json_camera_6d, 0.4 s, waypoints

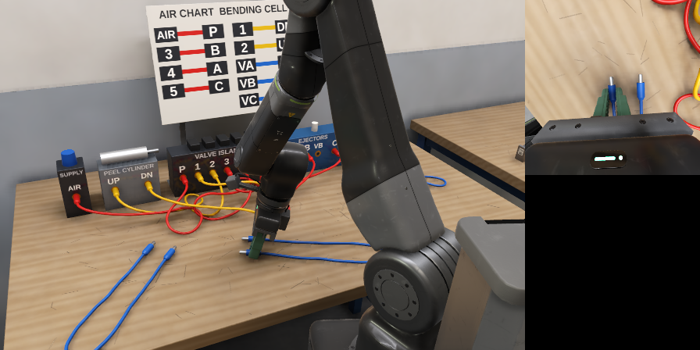R -17 162 1012, -28 84 47, 6 -47 88, 12. Base. Camera 642, 2 -88 -48
{"arm": {"position": [-0.017, 0.162, 1.012], "rotation": [-0.960, -0.269, -0.082, 0.057, -0.472, 0.880], "gripper": 0.012}, "base": [0.000, 0.000, 0.000]}

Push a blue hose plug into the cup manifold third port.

{"arm": {"position": [-0.010, 0.106, 0.989], "rotation": [-0.960, -0.268, -0.076, 0.064, -0.477, 0.876], "gripper": 0.000}, "base": [0.001, 0.000, 0.000]}
